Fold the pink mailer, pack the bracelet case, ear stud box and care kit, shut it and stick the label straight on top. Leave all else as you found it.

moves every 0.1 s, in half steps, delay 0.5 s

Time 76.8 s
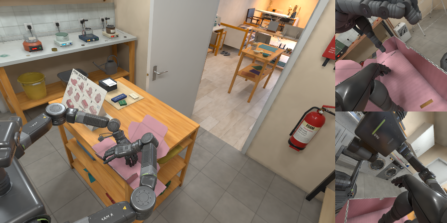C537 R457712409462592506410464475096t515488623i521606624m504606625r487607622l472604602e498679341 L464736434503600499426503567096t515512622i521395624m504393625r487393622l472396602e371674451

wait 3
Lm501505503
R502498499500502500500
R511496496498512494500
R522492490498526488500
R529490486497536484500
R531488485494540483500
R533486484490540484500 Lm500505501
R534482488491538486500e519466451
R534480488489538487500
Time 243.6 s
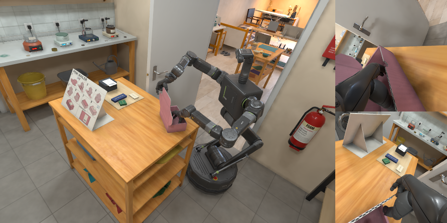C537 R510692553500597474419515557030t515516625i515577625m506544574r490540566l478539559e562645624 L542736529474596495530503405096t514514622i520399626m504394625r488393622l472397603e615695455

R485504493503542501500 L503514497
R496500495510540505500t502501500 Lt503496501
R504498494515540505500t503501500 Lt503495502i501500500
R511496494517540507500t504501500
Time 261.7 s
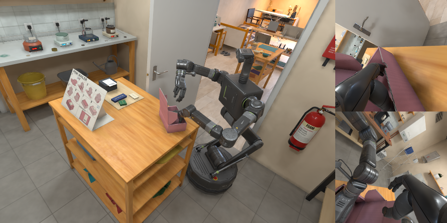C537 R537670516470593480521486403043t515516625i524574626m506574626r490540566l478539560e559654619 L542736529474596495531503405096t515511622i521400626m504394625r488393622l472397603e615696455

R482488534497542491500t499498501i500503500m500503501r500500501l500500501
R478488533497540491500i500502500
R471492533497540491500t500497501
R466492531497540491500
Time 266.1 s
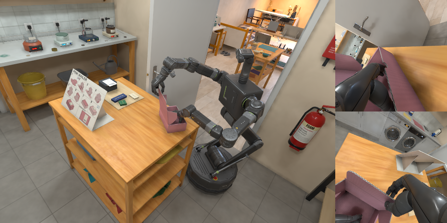C537 R506677533521598507408522468012t515528624i524555626m506554626r490540566l479539560e564646598 L542736529474596495531503405096t515511622i521400626m504394625r488393622l472397603e615695455

Rt503526488i496487493m499488492r500500497
Rt504528487i497487493m499487492l501500497
Rt504528487i497485493m498486492r500500497
Ri500484493r500500497l501501498
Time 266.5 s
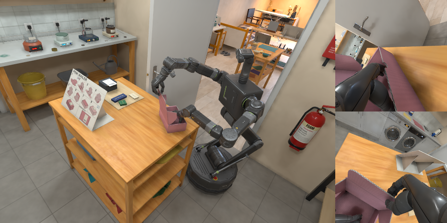C537 R506677533521598507408522468003t515533624i524551625m506551625r490540566l479539559e564646598 L542736529474596495531503405096t515511622i521400626m504394625r488393622l472397603e615695455

Rl501501498
Rt503528487i496487494r500501497l500501498
hold
Rr500501497l500500498
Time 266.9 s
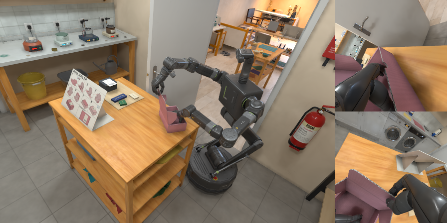C537 R506678533521598507408522468000t514536623i518549624m505549624r490540563l479540557e564647598 L542736529474596495531503405096t515511622i521400626m504394625r488393622l472397603e615695455

hold
Rm498488493r500501498l500501498
R502498499 Li501508502
R501496497
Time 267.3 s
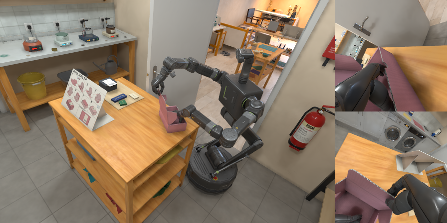C537 R506678533521598507408522468000t516536623i525547624m506548624r490541559l479541554e564647598 L542736529474596495531503405096t515511622i521400626m504394625r488393622l472397603e615695455

Rr500501499
hold
hold
Li502507501
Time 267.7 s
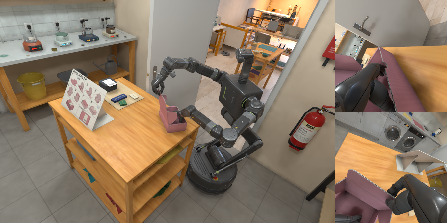C537 R506678533521598507408522468000t516535623i525547624m507548624r490542557l478542552e564646598 L542736529474596495531503405096t515511622i521400626m504394625r488393622l472397603e615695455

Li502506501
hold
R505496502497500510500e497490529
R512496504491500524500
R520496508487500534500 Li502507502
R524496509486500539500
R524498509486500539500
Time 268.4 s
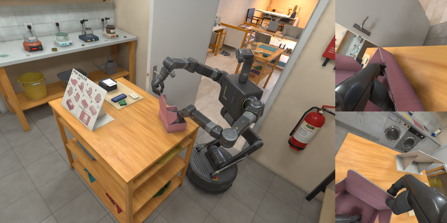C537 R506677533521598507408522468000t516535623i525547624m507548624r490542556l478542551e564646598 L542736529474596494531503405096t516511622i521400626m504394625r488393622l472397603e615695455

R524502509486500539500 Li502507501
R524504509486500539500 Li502506501
R526506508486500539500e505496551
R526510508486500539500
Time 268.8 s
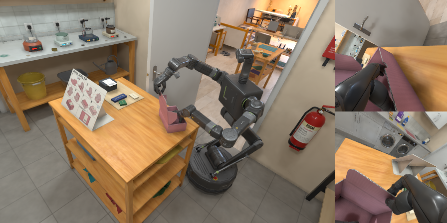C537 R508677534501600501405501468000t516536623i525547625m507548624r490542556l478542551e562644613 L542736529474596494531503405096t516511622i520400626m504394625r488393622l472397603e615695455

R524514509487500541500i493486493m497487492 Li502507502
R522518507489500540500
R518522504488500538500
R517526505488500538500 Li503507501
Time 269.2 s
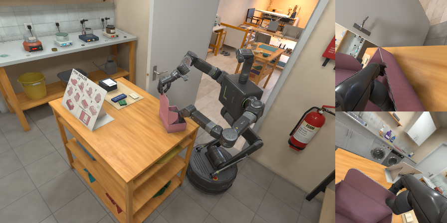C537 R511676535474596491409473469000t516536623i525548625m507548625r490542556l478542551e563643625 L542736529474596494531503405096t516511622i520400626m504394625r488393622l472397603e615695455

R514530504489500540500 Li503506501
R512532504489500540500e488534502
R511534502489500540500 Li503507502
R512534504488500538500t503526488i493484492m498485491
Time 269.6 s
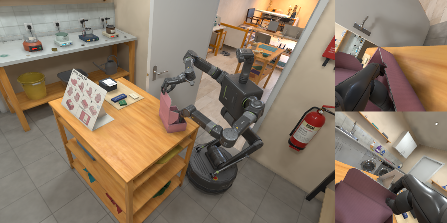C537 R515676536450585482420447473000t516537623i525548625m507549625r490542556l478542551e563645631 L542736529474596494531503405096t515511622i520400626m504394625r488393622l472397603e615695455

R512536504490500537500
R512536504490500537500e485548482
R510540503488502538500e485544476 Li503506501
R508542504490502533500
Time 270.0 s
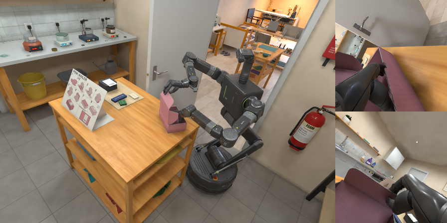C537 R518678537429566475438425479000t516537622i526549625m507549625r490542556l478542551e561650632 L542736529474596494531503405096t515511622i520400626m504394625r488393622l472397603e615695455

R504546501493502523500
R500538500
R496524499502500499500 Li503507502
R491504499507500485500 Li503508502
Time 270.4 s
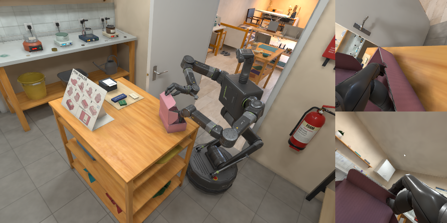C537 R520682538415543470460410487000t515538622i523549625m506549625r490542556l478542551e559659630 L542736529474596494531503405096t515511622i520400626m504394625r488393622l472397603e615695455

R486488496512502468500
R483476495515502459500e512452521 Li503507501
R484470497516502456500e515444518
R489476498512500466500
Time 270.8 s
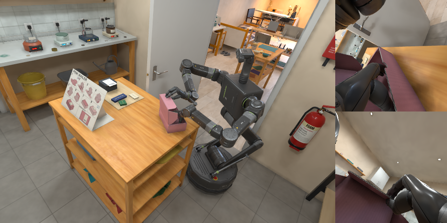C537 R521686538411531468470405490000t515536623i523549625m505549625r490542556l478542551e557664627 L542736529474596494531503405096t516511622i521400626m504394625r488393622l472397603e615695455

R494486500 Li503509502
Li503511503
R498500501502502499500
Li503509502
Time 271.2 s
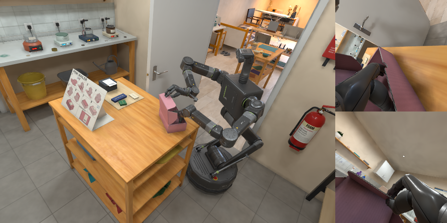C537 R519682538420553472450415483000t515536623i522548625m505548624r490542556l478542551e559656631 L542736529474596494531503405096t516511622i521400625m504394625r488393622l472397603e615695455

Li503508501
Li503507501
Rt502523491i497488494m499489493 Lt503496501
Rt501509497i499495498m500496498 Li502508502
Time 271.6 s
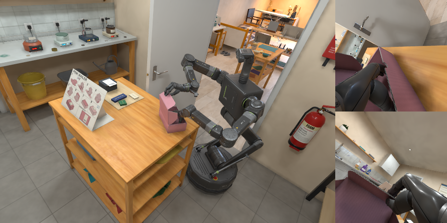C537 R519681537424560473444420481000t515536623i522548625m505548624r490542556l478542551e560653632 L542736529474596494531503405096t516511622i521401626m504394625r488393622l472397603e615695455

Rt500499500i500501500m499500500
Rt500499500i500501500m499501500 Li502509502
Rt500499500i500502500m500502500 Li502508501
Rt500498500i500502500m500502500
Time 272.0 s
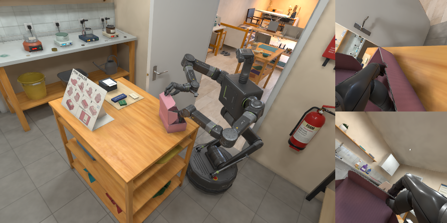C537 R519681537424560474444420480000t515536623i522548625m506548624r490542556l478542551e560653632 L542736529474596494531503405096t516511622i521400626m504394625r488393622l472397603e615695455

Rt500495500i501508501m500506500r500500501l500500501 Li502508502
Rt500490500i501516500m499515500r500500503l501498503 Li502511503
Ri500516500m500517499r500499503l500499503 Li502510502
Rt500496501i500510500m500513500r500498507l501498505 Li502508501
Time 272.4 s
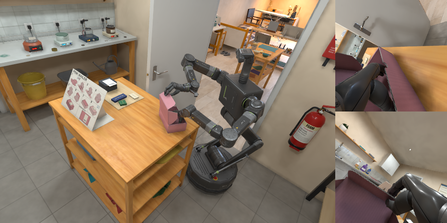C537 R519681537424560474444420480002t515534623i523550625m506550625r490542556l478542551e560653632 L542736529474596494531503405096t516511622i521401626m504394625r488393622l472397603e615695455

Rt500501501i500503500m501504501l500500503 Li502507501
Rm501499501r500500504l500500503
Rr500500502l500500502 Li502508502
Rr500500502 Li502509502
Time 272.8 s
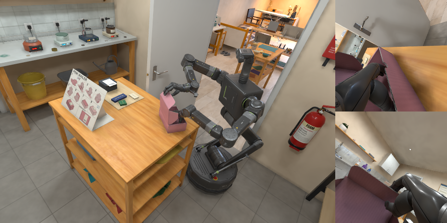C537 R519681538424560474444420481024t515525623i523564625m505564624r490542559l478540554e560654632 L542736529474596494531503405096t516511622i521401626m504394625r488393622l472397603e615695455

hold
Rl500500501 Li502508501
hold
Li502508502
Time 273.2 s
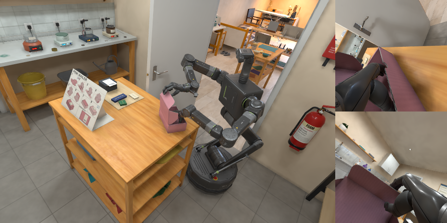C537 R519681538424560474444420481027t515526624i523567625m506568625r490541564l478540558e560654632 L542736529474596495531503405096t516511622i521401626m504394625r488393622l472397603e615695455

Rl501499501 Li502508502
hold
R504496501t500498500i500502500m500502500
R519486506
R534472512
R543464515e510474516
R543466515e510474511
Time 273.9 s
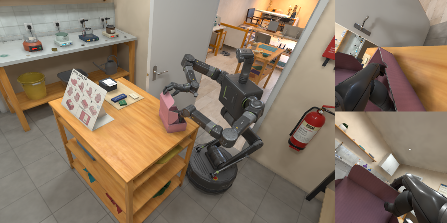C537 R519681538424560474444420481026t515526624i523567625m506567625r490540566l479539560e560654632 L542736529474596494531503405096t516511622i521401626m504394625r488393622l472397603e615695455

R530476508e506484506
Re503490503
hold
R500500500
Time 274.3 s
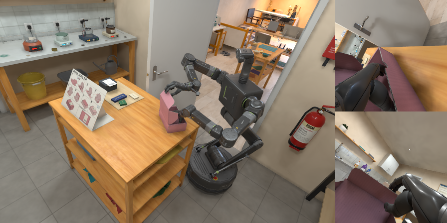C537 R524677539424560474444420481030t515524625i523569625m506569625r490540566l479539560e561651633 L542736529474596495531503405096t516511622i521401626m504394625r488393622l472397603e615695455

hold
hold
hold
hold
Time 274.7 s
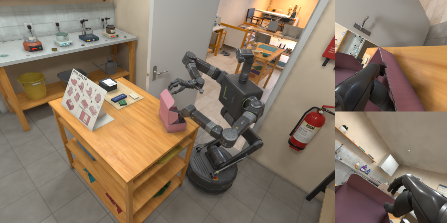C537 R527674540424560474444420481030t515524625i523569625m506569625r490540566l479539560e562648634 L542736529474596495531503405096t516511622i521401626m504394625r488393622l472397603e615695455

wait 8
Li501507501
hold
hold
L504490499i502508502
L504460499
L502430499t502498501
L504412501t498502501i499493499
L504410501t497503500i499487497
R503496503 L504412499t497503500i499489497e491452499
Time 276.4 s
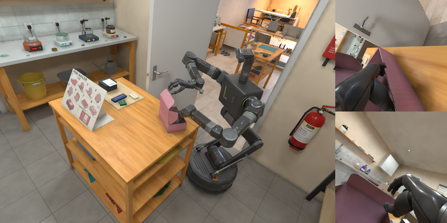C537 R527674540424560474444420481030t515524625i523569625m506569625r490540566l479539560e562649634 L542736529474597494531502405096t517510622i521401626m504394625r488393622l472397603e615695455

R499490509 L512426487t498503499i499494498
R495478517 L527440474t499502500
R491462529 L547452454
R488448538 L563458438
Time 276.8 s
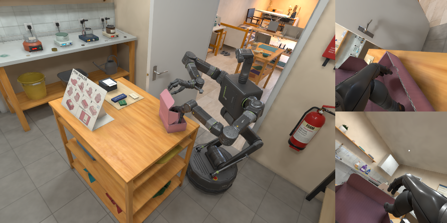C537 R527674540424560474444420481030t515524625i523569625m506569625r490540566l479539560e562648634 L542721529475597494531502405096t517510624i522400626m504394625r488393622l472397603e614688455

R484440546e526482563 L572460428
R485440548e529482560 L572460428
R483440548e530484555 L570460429
R482442546e528490550 L569462429
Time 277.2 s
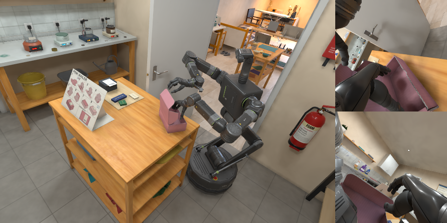C537 R526671543424560474444420481030t515524625i523569625m506569625r490540566l479539560e564647638 L547709524475597494531502405096t515512623i521395624m504394625r488393622l472397603e617682451

R486450539e524492538 L559468439
R489462529 L547476454
R495478517 L527486474
R498490507
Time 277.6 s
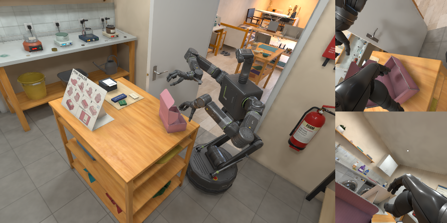C537 R523660552424560474444420480030t515524625i523569625m506569625r490540566l479539560e569644649 L560701510474596494531502405096t515512623i521395624m504394625r488393622l472397603e631679440

hold
hold
hold
hold
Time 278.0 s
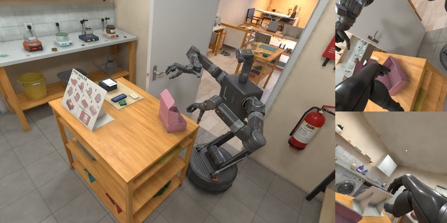C537 R520652558424560474444420480030t515524625i523569625m506569625r490540566l479539560e573643655 L570697501474596494531502405096t515512623i521395624m504394625r488393622l472397603e642678435

R503498503
R503498503
R503498503
hold
hold
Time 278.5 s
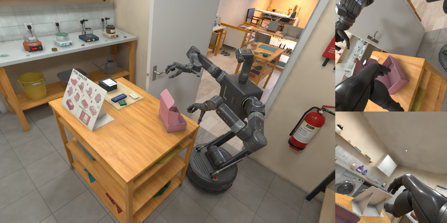C537 R520652558424560474444420481030t515524625i523569625m506569625r490540566l479539560e573643655 L570697501475597494531502405096t515512623i521395624m504394625r488393622l472397603e642678435

B500500501
B499499506
B498496515
B497493527
B496490539
B495488549
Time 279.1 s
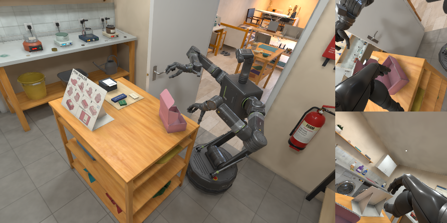C537 R520652558424560474444420481030t515524625i523569625m506569625r490540566l479539560e573643655 L570697501475597494531502405096t515512623i521395624m504394625r488393622l472397603e642678435

B494486558
B493484564
B493482571
B493481576
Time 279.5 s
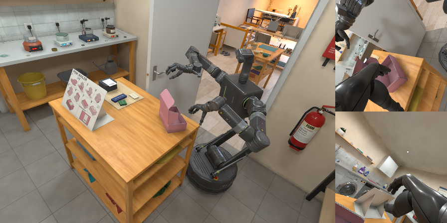C537 R521652552426560470445420477030t515524625i523569625m506569625r490540566l479539560e567643651 L574697497475597492536502407096t515512623i521395624m504394625r488393622l472397603e652678436

B492480580
B492480581
B492480581
B492480578
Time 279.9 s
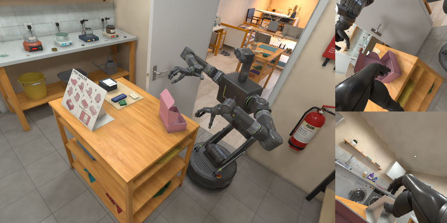C537 R527652534432560457450420468030t515524625i523569625m506569625r490540566l479539560e553643639 L588697490477597488552502414096t515512623i521395624m504394625r488393622l472397603e677678444

B492481573
B493483568
B494485561
B495487552
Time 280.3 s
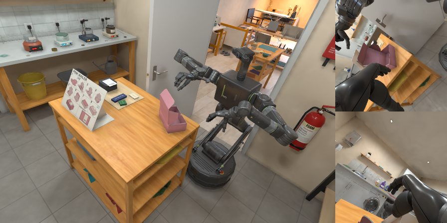C537 R538652512444560443458420457030t515524625i523569625m506569625r490540566l479539560e540643620 L609697483480597483570502429096t515512623i521395624m504394625r488393622l472397603e706678459

B496490542
B497493532
B498495520
B499498509
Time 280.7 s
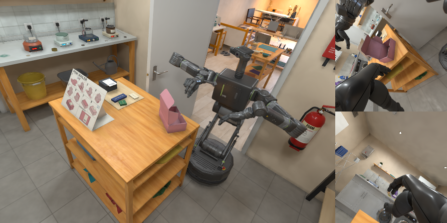C537 R553652495457560432468420449030t515524625i523569625m506569625r490540566l479539560e532643602 L628697482484597479584502445096t515512623i521395624m504394625r488393622l472397603e728678478

hold
hold
hold
hold
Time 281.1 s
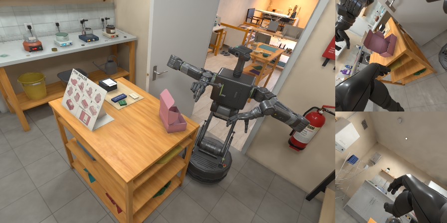C537 R562652487465560428474420446030t515524625i523569625m506569625r490540566l479539560e530643592 L638697482487597478590502455096t515512623i521395624m504394625r488393622l472397603e736678489

hold
R481488517503506497500t500495500i500504500m500505500
R459480533507514495500t500490500i500510500m500510500
R435472550510522492500t500485500i500515500m500515500
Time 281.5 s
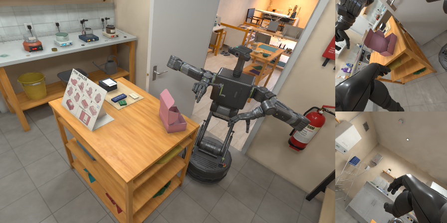C537 R563652486466560427475420446030t515524625i523569625m506569625r490540566l479539560e530643592 L639697482487597478590502456096t515512623i521395624m504394625r488393622l472397603e737678489

R421476559511526490500t500483500i500517500m500517500e492494556
R413480566512530487500t500487500i500512500e493494560
R411486567512530487500
R411496567512532485500i500502500
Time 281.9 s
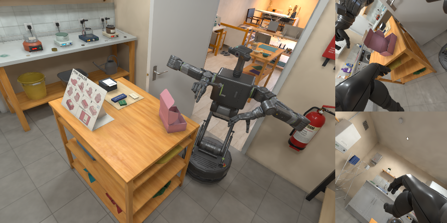C537 R560650489464562430471421445039t515520625i524574625m507574625r490540566l479539560e529643594 L639697482487597478590502456096t515512623i521395624m504394625r488393622l472397603e737678489

R409502566510532486500
R409512568509532484500e491520548
R409518568509530484500e493522547
R413524566507530485500e492526545
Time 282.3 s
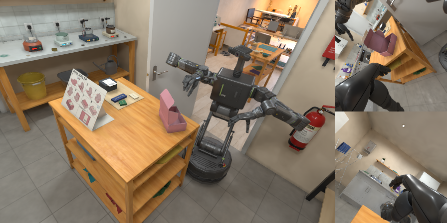C537 R543647501457570442456428446073t515503625i524590626m507591625r490540566l479539560e527643606 L639697482487597478590502456096t515512623i521395624m504394625r488393622l472397603e737678489

R412528565505530485500e493530541
R414534564505530483500e494530538
R414538564505530483500
R416542563503530484500
